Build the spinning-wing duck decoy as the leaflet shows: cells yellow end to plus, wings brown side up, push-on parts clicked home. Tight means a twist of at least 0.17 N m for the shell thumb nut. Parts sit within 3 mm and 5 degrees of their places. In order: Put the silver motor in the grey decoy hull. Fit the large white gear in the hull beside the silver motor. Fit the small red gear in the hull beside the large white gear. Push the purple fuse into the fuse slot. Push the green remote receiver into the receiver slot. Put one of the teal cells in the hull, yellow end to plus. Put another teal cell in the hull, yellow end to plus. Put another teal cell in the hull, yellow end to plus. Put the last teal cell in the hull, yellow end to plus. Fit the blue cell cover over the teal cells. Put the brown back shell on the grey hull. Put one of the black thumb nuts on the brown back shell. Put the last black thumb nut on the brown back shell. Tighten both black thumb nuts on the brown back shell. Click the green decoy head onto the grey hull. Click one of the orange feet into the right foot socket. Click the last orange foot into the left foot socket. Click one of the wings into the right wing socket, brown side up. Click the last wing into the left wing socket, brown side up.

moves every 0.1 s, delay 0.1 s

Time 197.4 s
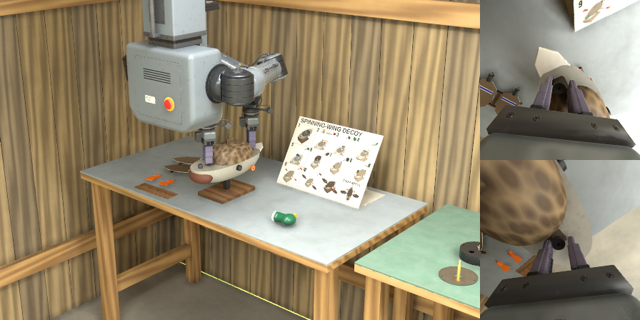C520 R469747929500600499538499407031e531648906 L512747975500600500520500402032e449638983

R501500498500460500500
R501499499500460500500
R502500500500459501500e497484500
R502500499500459501500
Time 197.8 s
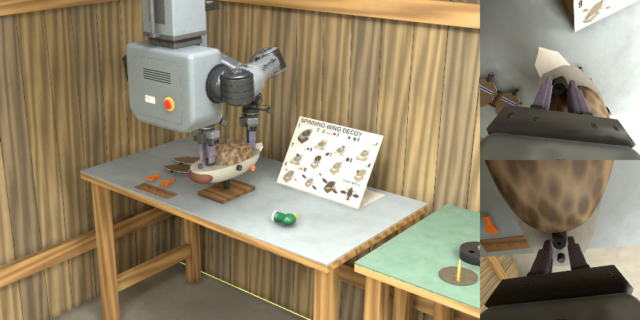C520 R469747928500600500585500447031e529643906 L512747975500600500520500402032e449638983

R502500500500469500469
R501499500500486500500
R500500500
R500500500500500500500
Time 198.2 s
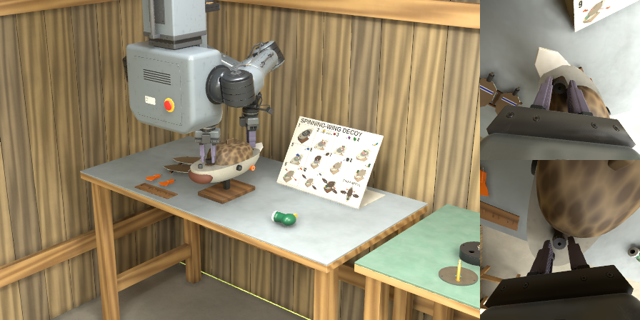C520 R469747928500600499599500488031e528638906 L512746975500600500520500402032e449639983

hold
hold
R499500500500506500500
R499500500500517500500
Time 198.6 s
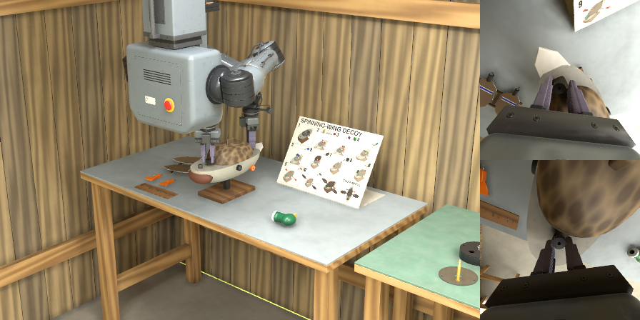C520 R469747928500600499599500488024e528638906 L512747975500600500520500402032e449639983

R498500500500525500500
R498500501500528500500
R499500501500529500500
R499500501500529500500
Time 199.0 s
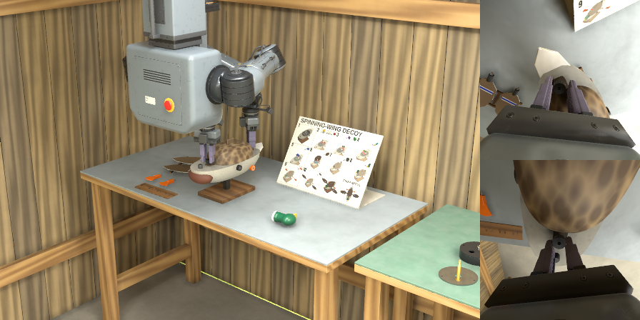C520 R469747928500600500588500453024e530642906 L512747975500600500520500402032e449639983

R499500501500529500500
R500500501500528500500
R500500501500528500500e502506499
R500500501500528500500 Le500498500
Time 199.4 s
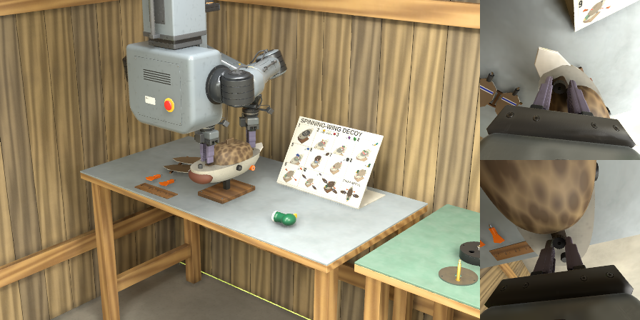C520 R468747928500600500565500424024e531646906 L512747975500600500520500402032e449639983

R500500500500528500500
R501500501500529499500
R501500500499522499500
R501500499499510500500
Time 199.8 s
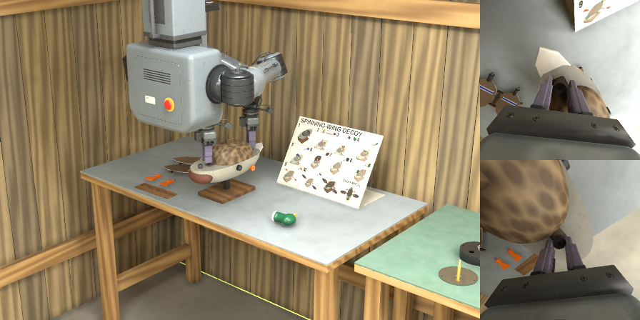C520 R468747929500600500525500403024e531649906 L512747975500600500520500402032e449638983

hold
hold
R501500499500501500510
R501500499500501499508
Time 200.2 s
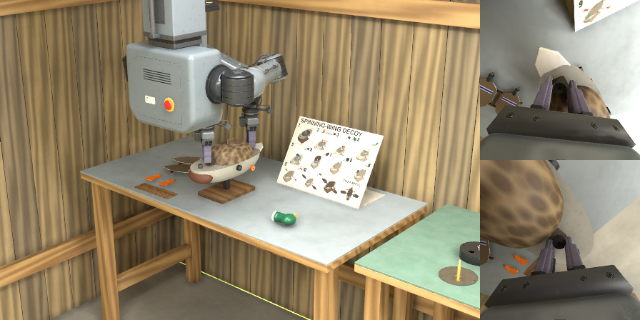C520 R468747929499600500520500402023e531649906 L512747975500600500520500402032e449638983

hold
hold
hold
hold
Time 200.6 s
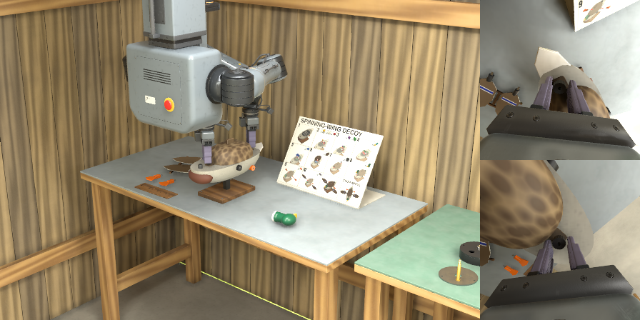C520 R468747929500600500519500402031e531649906 L512747975500600500520500402032e449638983

hold
hold
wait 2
R500489500 L500488500
R501477499 L500477500
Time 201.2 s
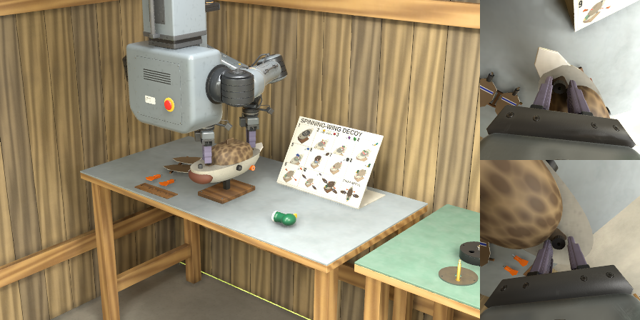C520 R468746929500600500520500402031e531649906 L512746975500600500520500402032e449638983

R506474497500498501500e510477495 L500475500
R512478490500494501500e514472492 L500478499e497486499
R524486480501485502500e529478484 L500473499e495481499
R535496472502476504528e545485474 L501468501
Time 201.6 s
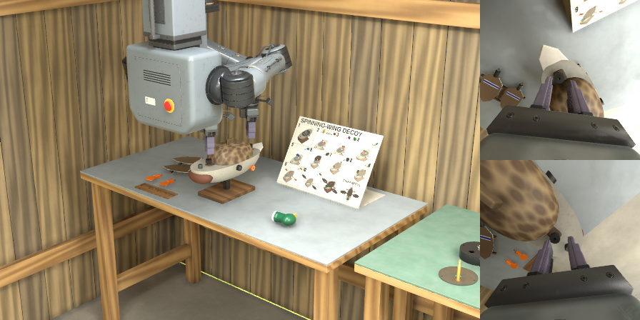C520 R472735926499600501527501404031e535640904 L512735975500600500520500402032e447632983

R539506468502471505500 L500476500
R538510469503468506500 L500485500
R535513471504467506500 L500494500
R533514473505467505500
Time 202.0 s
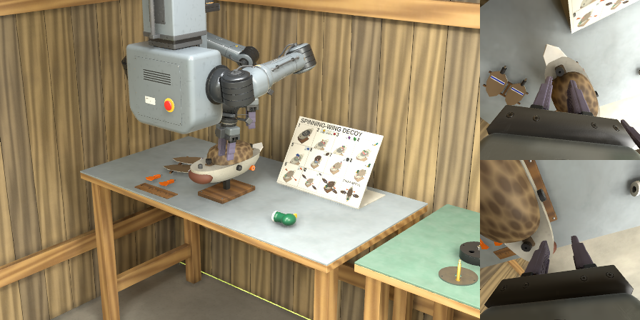C520 R491739911489599503571510430058e560637886 L512726975500600500520500402032e445626983

R530515475506467504500
R530516476507467504500 L500500500
R530517476508467504500e529506454
R529517476508468504500e526506452
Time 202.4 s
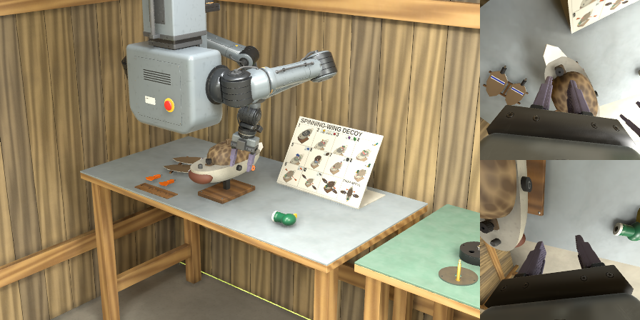C520 R503745901481598505593519468059e572640872 L512726975500600500520500402032e445626983

R528517477509468504500e525521443
R529519477510467504500e522531434 Le500501500
R530521475511467503500e515529432 Le500501500
R531522475512468503500e508523435
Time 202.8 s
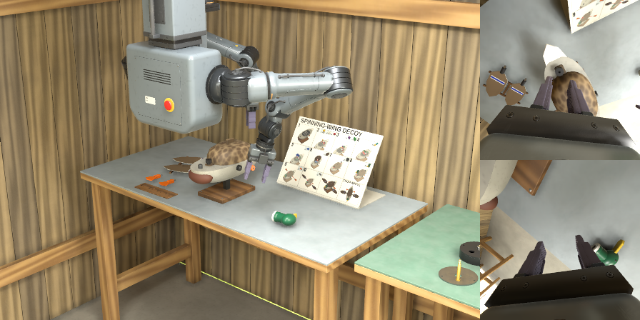C520 R517754889471595508593526526059e584651839 L512726975500600500520500402032e445626983

R532525474512469503500e502521438
R533527473512470502500e498515447
R532530474512473502500e494516457
R530532476510479501500
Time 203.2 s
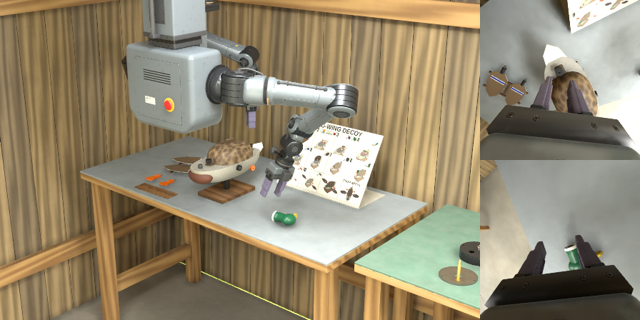C520 R532767877463592511571520567059e584659815 L512726975500600500520500402032e445626983

R521528482506488500500
R512520491
R505510497500499500500
hold
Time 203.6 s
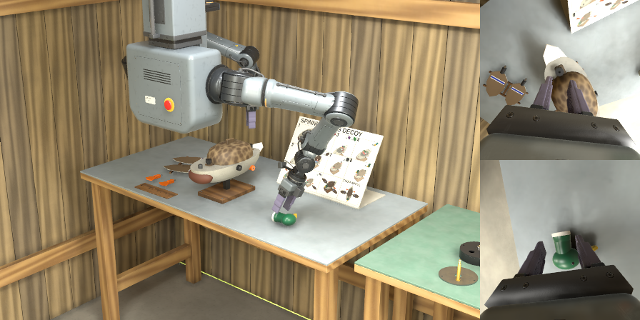C520 R538776872462592512563517576059e582662811 L512726975500600500520500402032e445626983

hold
hold
hold
R497513502500501500500
R494525503
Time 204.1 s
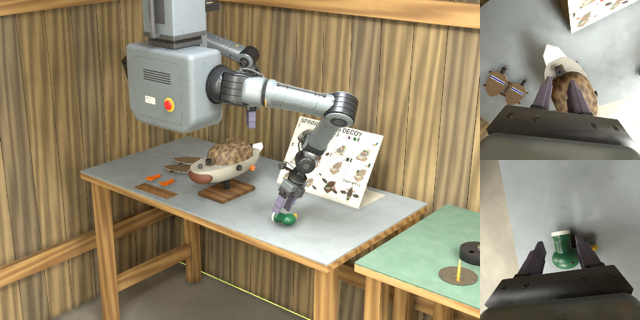C520 R538776872462592511563517576059e582662811 L512726975500600500520500402032e445626983

R493523502
R496514501
R499508500
R499504500
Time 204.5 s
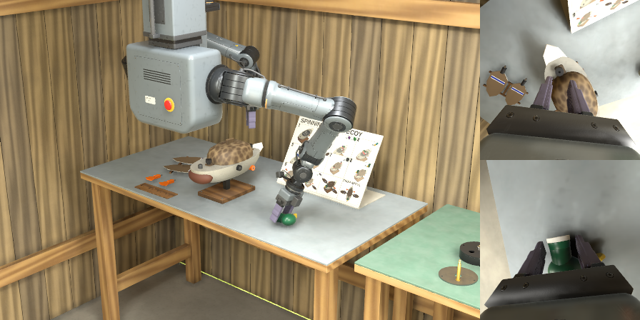C520 R536785873462592512564517575059e582668816 L512726975500600500520500402032e445626983

R499502500500500500460
R499502500500500500460
R500502500500500500460
hold
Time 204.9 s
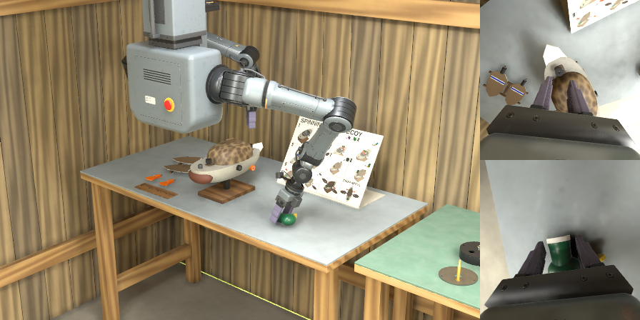C520 R536785873462592512564516575053e582668816 L512726975500600500520500402032e445626983

R498501499500500501460
R499501500500500500490
R499501500499500500490
R499501500500500500490
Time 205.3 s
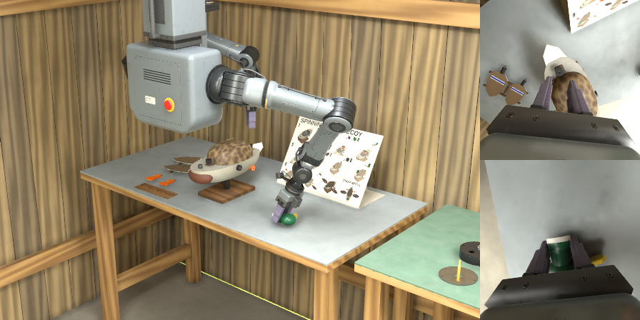C520 R536786873462592512564517575041e582668816 L512726975500600500520500402032e445626983

R499501500500500500500
hold
hold
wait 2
R500497500
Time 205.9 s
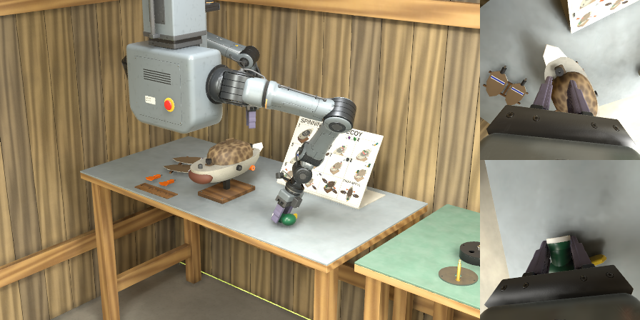C520 R536786873462592512564517575041e582668816 L512726975500600500520500402032e445626983

R498492500
R493486505500503501500
R486482510499506502500
R479479513497514504500
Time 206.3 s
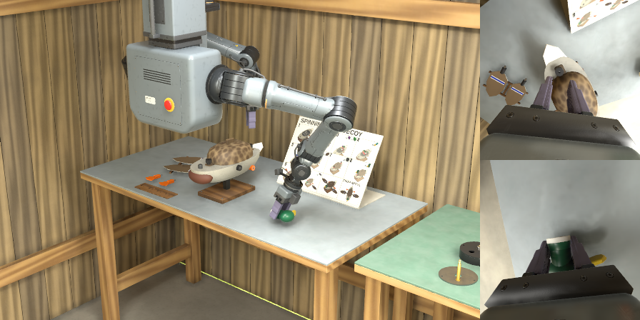C520 R533781874461591513566518573041e582667815 L512726975500600500520500402032e445626983

R475478516495522507500
R476480515494524508500e500500500
R478481515494524509500
R479482515494524510500
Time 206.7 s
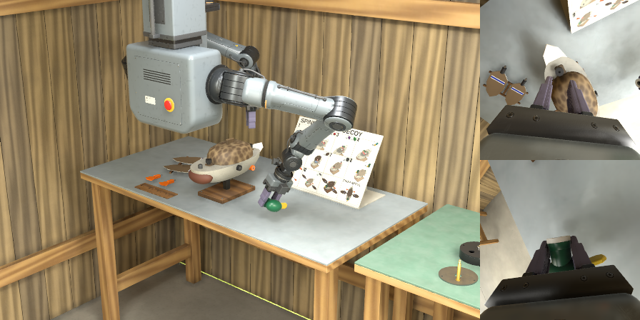C520 R522771882456588520584532543041e582666815 L512726975500600500520500402032e445626983

R479484513493524510500
R480485513493524510500
R481486513493524511500
R482486512493523512500
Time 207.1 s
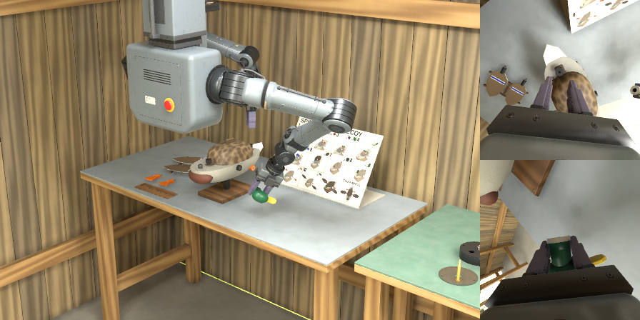C520 R514765887452584527588547511041e582668814 L512726975500600500520500402032e445626983

R482486512492522512500e500502501
R482487512492522513500e500502502
R482487512492522513500
R483487511491521513500
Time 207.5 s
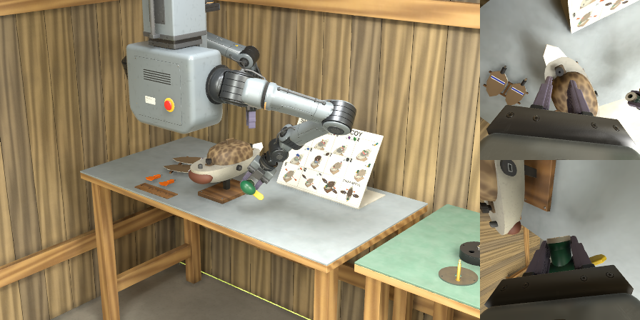C520 R506759892447578534575562475041e581669814 L512726975500600500520500402032e445626983

R483487511491521514500
R483487512491521515500
R482488511490520515500
R482488512490519515500
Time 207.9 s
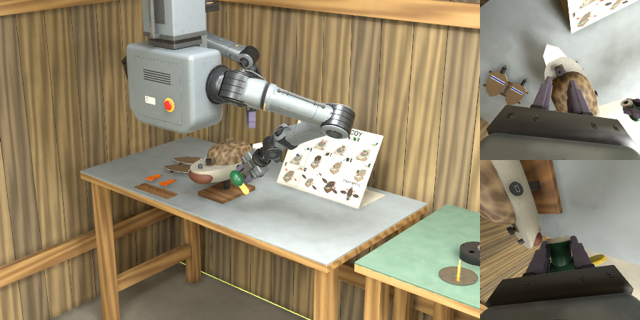C520 R498753898443571542547569445041e580673814 L512726975500600500520500402032e445626983

R482487512490519516500
R482487511490518517500
R482488511489518517500
R482488512489518517500
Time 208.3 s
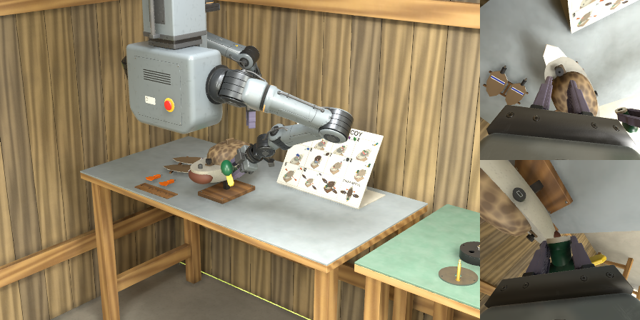C520 R490748903439563548511566426041e579677816 L512726975500600500520500402032e445626983

R481488513489517517500e497509509
R480488512489516518500
R480488513489516518500
R479488513488515518500
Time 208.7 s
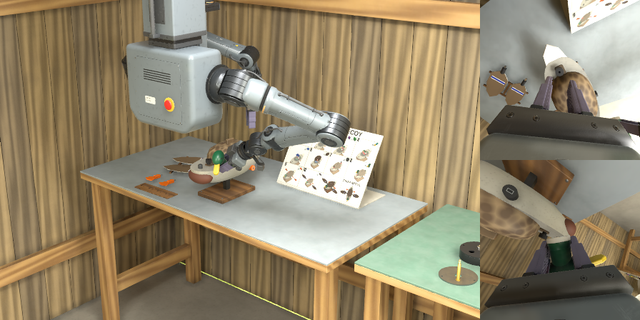C520 R480742909436554554470547417041e577683820 L512726975500600500520500402032e445626983

R478488515488514519500
R476489516488514519500
R474490517488514519500
R470494518488512519500e486523520
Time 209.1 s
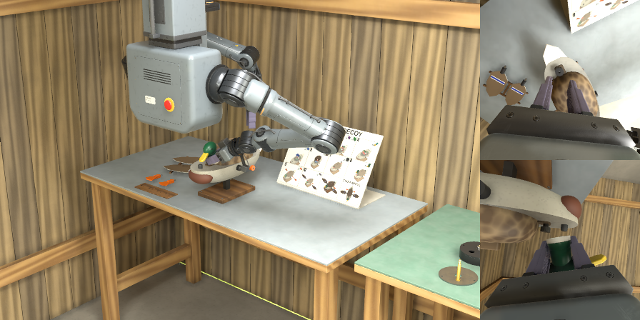C520 R471738915434547558445522420041e574689824 L512726975500600500520500402032e445626983

R469499519489511518500e483525522
R478508514494507511500
R489514507
R496510502
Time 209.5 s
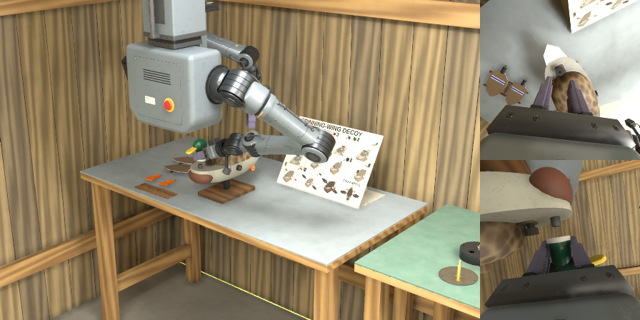C520 R460739922432540562432499426041e567699832 L512726975500600500520500402032e445626983

hold
R501501500
hold
hold
hold
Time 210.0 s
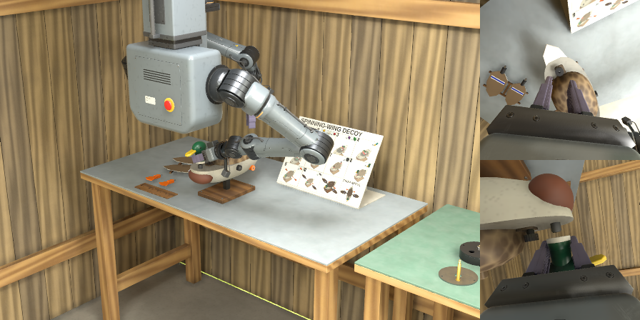C520 R460741923433540562432500426041e566701833 L512726975500600500520500402032e445626983

R500502500499500499500
R501505500498500498500
R501506500
R500505499
R499505499
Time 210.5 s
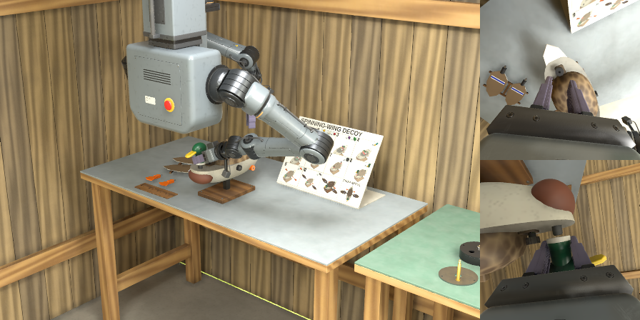C520 R460742923433543561432500426041e566701834 L512726975500600500520500402032e445626983

R500504500
R500503500
hold
hold
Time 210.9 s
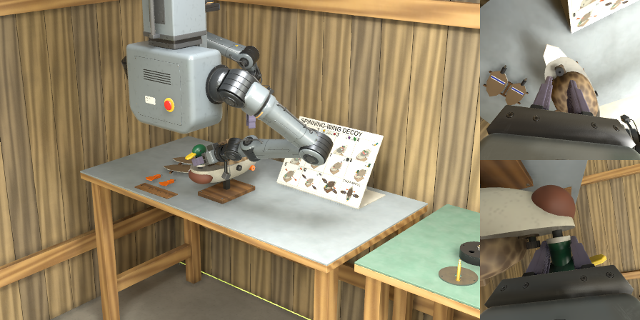C520 R460744923433542561432500426041e565702833 L512726975500600500520500402032e445626983

R501504499
R501507499
R500509499
R500510499
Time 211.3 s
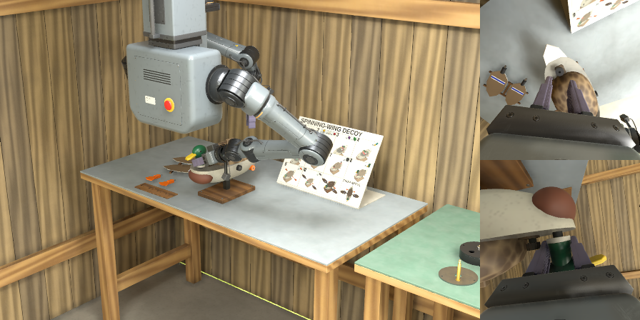C520 R460745923433542561432500426041e565702833 L512726975500600500520500402032e445626983

R501510499
R501512499
R501512499
hold
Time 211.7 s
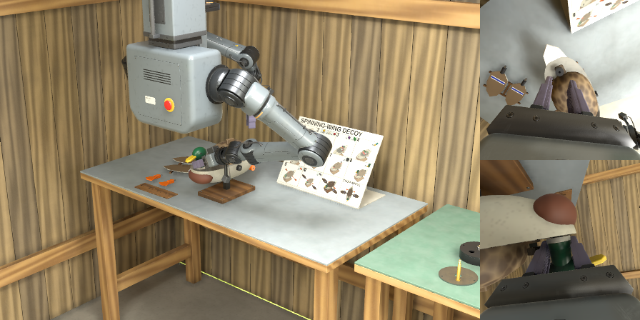C520 R460747923433541561433500426041e564703833 L512726975500600500520500402032e445626983

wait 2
R501506499
R501503499
R501501499
R501499499
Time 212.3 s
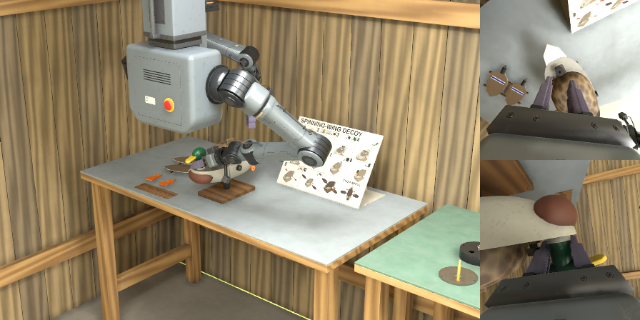C520 R460747923433542561433500426041e564703833 L512726975500600500520500402032e445626983

hold
hold
R501499499500500500512 L489503504500499500500
L476507509500499501500
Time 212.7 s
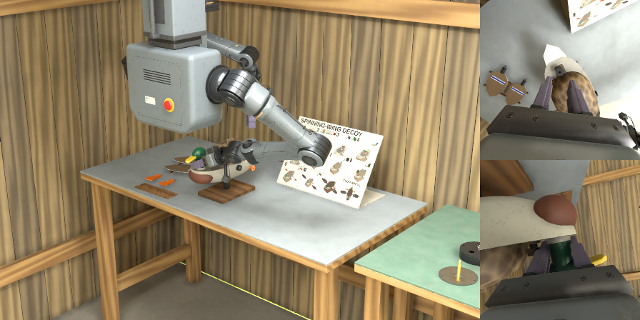C520 R460747923433542561433500426041e564703833 L512726975500600500520500402032e445626983

L463513511501497504500
L455518510501495506505
L450521510502494509500e481505508
L450521510502493511500e488505505
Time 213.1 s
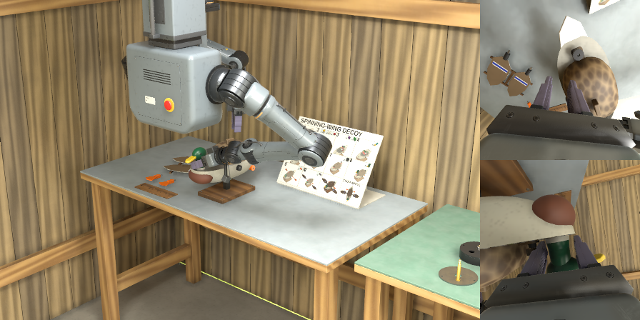C520 R460747922433542561433500426052e564703833 L494732980493600501526503403032e435628987

L450521509503493511500
R502499500500501499500 L450521509503493510500
R508494495 L451521509503492508500
R514489489e512486488 L452522509504492505500
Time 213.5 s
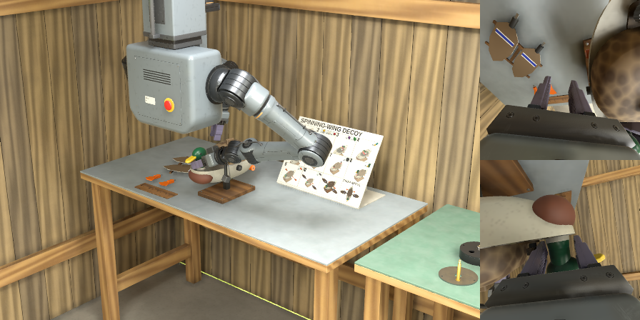C520 R461746921433543561432500426052e565702831 L469743984476597504537513408037e427632990

R517488486 L453522507505492501500
R516488485 L454523507505492497500e452518508
R512490480 L454524507505492492500e434527505
R512491476 L455523507505493488500e416532497
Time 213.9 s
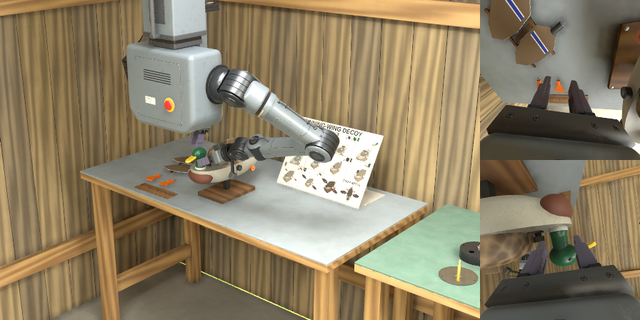C520 R467741915434543561432500427053e570697826 L451752987478597507547517413037e413637993

R519485472 L456523507504493485500e409528486
R526480473 L457524507504494483500e409524471
R525486485 L459524506503494482500e411520459
R518496498 L456524505503495484500e422514452
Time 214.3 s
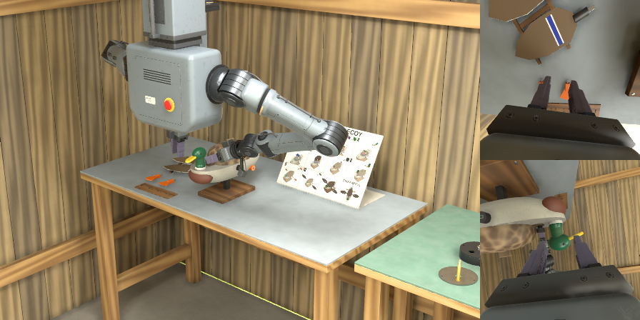C520 R476734904434543562432501427053e574686811 L431762990500599512559510420037e375650987

R509499503 L454523506503496486500
L457522504502497489500
L468517501501499493500
L480512499
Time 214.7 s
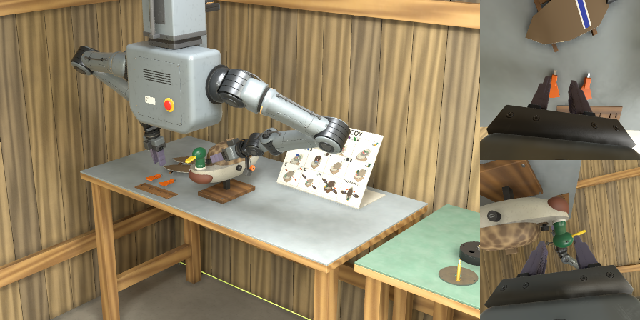C520 R480734904434543561432500427053e575682808 L412772992517597516565501424037e348653968

R501500500 L491507499
hold
hold
hold
L503512501
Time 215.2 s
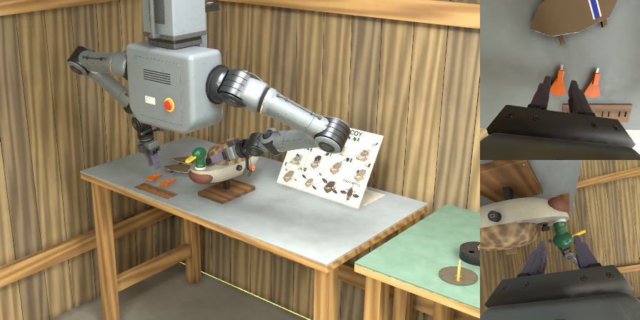C520 R480734904434543561432500427053e575682808 L408775991518597516564500424037e345652965

L506524502500499499500
L505523501
L502515501
L500508501
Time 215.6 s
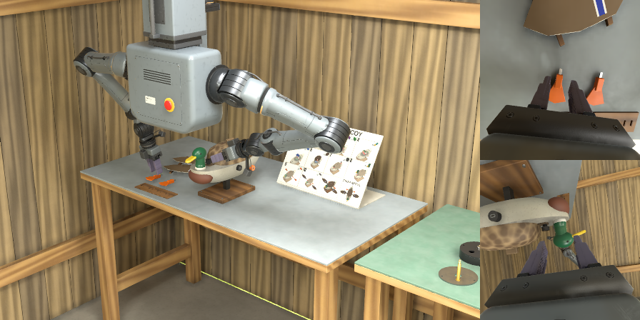C520 R480734904434543561432500427053e575682808 L410783992519597516565500424037e352655972

L501503501
L500501500
hold
L500500500500500500464
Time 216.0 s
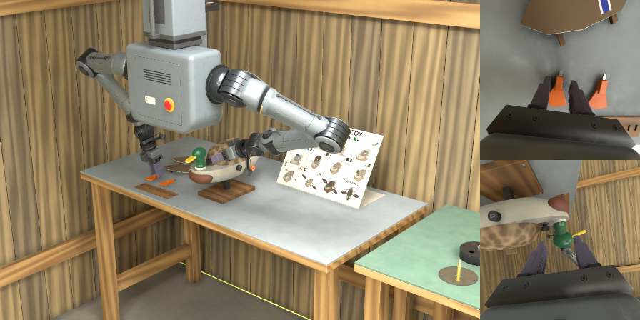C520 R480734904434543561432500427053e575682808 L410784992519597516565500424037e352656972

hold
hold
hold
hold
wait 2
